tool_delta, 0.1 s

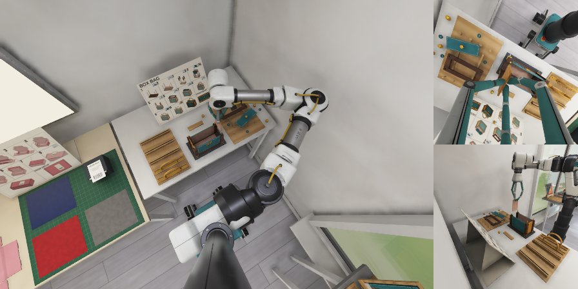R 4 874 484, 0 100 0, -87 1 -49, 4, tips 0 -8 200, 8 4 199, -7 4 200. Base. Camera 1129, 0 93 36, 100 0 0

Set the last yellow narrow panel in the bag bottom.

R500500507501499501496t500511496i496492497m505492497 B500500500
